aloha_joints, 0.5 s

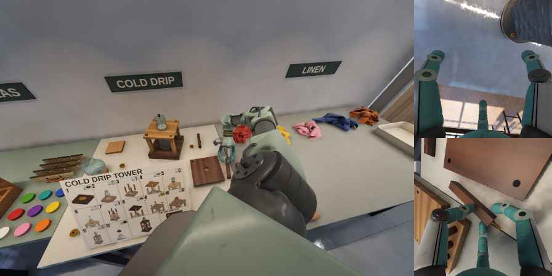R joints 36 73 -72 53 150 -102 56, 248 -570 22, -31 48 -82, 45 -69 -57, 37, tips 0 -27 146, 23 13 146, -23 13 147. L joints 110 26 68 127 33 109 79, 95 538 374, 0 0 -100, 0 -100 0, 142, tips 0 82 147, 71 -41 147, -71 -41 147. Torso joints 416. Base. Head -57 43. Camera 69 -70 697, 40 -61 -69, -84 -55 0
[1.921, 0.448, 1.179, 2.211, 0.571, 1.900, 1.381, 1.00, 0.000, 0.082, 0.147, 0.071, -0.041, 0.147, -0.071, -0.041, 0.147, 0.627, 1.274, -1.264, 0.929, 2.612, -1.776, 0.982, 0.26, 0.000, -0.027, 0.146, 0.023, 0.013, 0.146, -0.023, 0.013, 0.147, 0.416, 0.000, 0.000, 0.000, -0.991, 0.755]

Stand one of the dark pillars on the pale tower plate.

[1.920, 0.448, 1.179, 2.211, 0.571, 1.901, 1.381, 1.00, 0.000, 0.082, 0.147, 0.071, -0.041, 0.147, -0.071, -0.041, 0.147, 0.625, 1.270, -1.264, 0.924, 2.610, -1.773, 0.979, 0.10, 0.000, -0.015, 0.146, 0.013, 0.008, 0.146, -0.013, 0.007, 0.147, 0.416, 0.000, 0.000, 0.000, -0.990, 0.755]
